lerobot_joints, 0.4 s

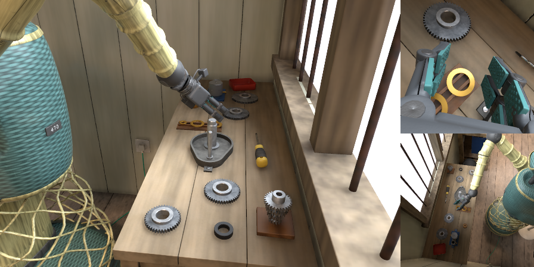R joints 134 -4 55 115 52 30 107, 605 322 68, 50 52 -70, 72 -70 -1, 58. Torso joints 462. Camera 856 -630 521, -27 83 -49, 95 31 0
{"j1.pos": 133.8, "j2.pos": -4.3, "j3.pos": 55.3, "j4.pos": 115.4, "j5.pos": 51.9, "j6.pos": 30.4, "j7.pos": 107.3, "grip.pos": 51, "t1.pos": 461.9}

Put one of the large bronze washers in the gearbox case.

{"j1.pos": 133.4, "j2.pos": -4.1, "j3.pos": 55.1, "j4.pos": 115.2, "j5.pos": 51.0, "j6.pos": 30.2, "j7.pos": 107.0, "grip.pos": 51, "t1.pos": 462.0}
